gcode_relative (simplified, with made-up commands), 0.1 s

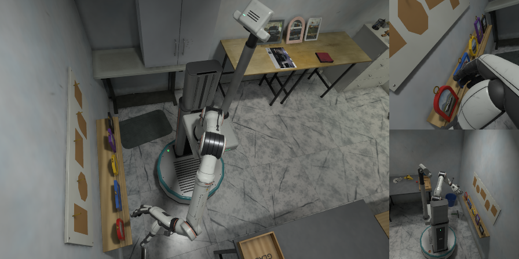R 485 -499 212, 18 -80 -58, -98 -14 -12, 128, tips 21 -8 177, 30 141 178, 6 141 178, -18 141 173, -40 141 149. Base. Camera 642 -406 1419, -46 25 -85, 29 95 12

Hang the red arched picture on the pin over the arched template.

G91 G1 X-8.0 Y-11.5 Z-15.0 A0.1 B1.4 C-2.3 S127.5
